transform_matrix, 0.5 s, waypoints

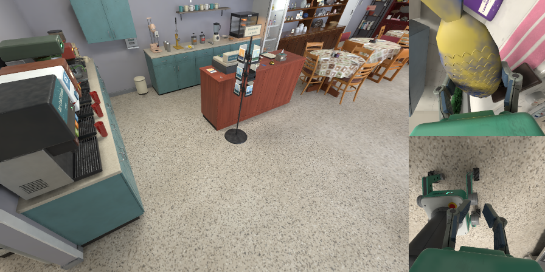R 221 -197 621, 0 0 -100, -26 -96 0, 28. L 590 101 980, 97 13 -22, -9 -63 -77, 83. Base. Camera -1108 4726 2044, -65 33 -68, 46 89 -1
right matrix: 0.965 -0.264 0.000 0.221 -0.264 -0.965 -0.003 -0.197 0.001 0.003 -1.000 0.621; gripper: 0.028
left matrix: 0.241 -0.089 0.966 0.590 -0.761 -0.635 0.132 0.101 0.602 -0.768 -0.221 0.980; gripper: 0.083
base: 0.000 0.000 0.000

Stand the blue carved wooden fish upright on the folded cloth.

left matrix: 0.304 -0.041 0.952 0.669 -0.739 -0.641 0.208 0.056 0.602 -0.766 -0.225 0.971; gripper: 0.073
